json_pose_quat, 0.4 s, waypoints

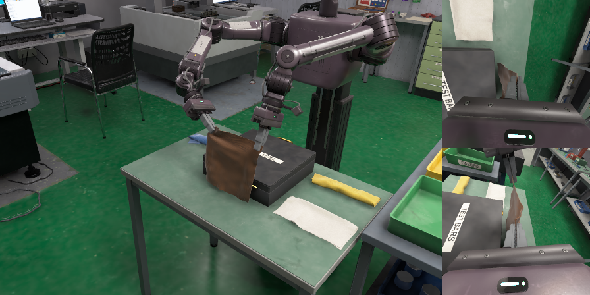R 662 -67 226, 18 84 -52, 95 -1 32, 2. L 660 132 231, 41 0 -91, 91 -1 41, 2. Base. Camera 1509 734 797, -65 -58 -48, -67 74 1
{"right": {"position": [0.662, -0.067, 0.226], "rotation": [0.229, -0.561, -0.667, -0.434], "gripper": 0.002}, "left": {"position": [0.660, 0.132, 0.231], "rotation": [0.150, 0.695, 0.688, 0.148], "gripper": 0.002}, "base": [0.000, 0.000, 0.000]}

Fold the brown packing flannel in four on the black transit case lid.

{"right": {"position": [0.634, -0.065, 0.206], "rotation": [0.195, -0.545, -0.678, -0.454], "gripper": 0.000}, "left": {"position": [0.632, 0.134, 0.211], "rotation": [0.151, 0.695, 0.687, 0.149], "gripper": 0.000}}
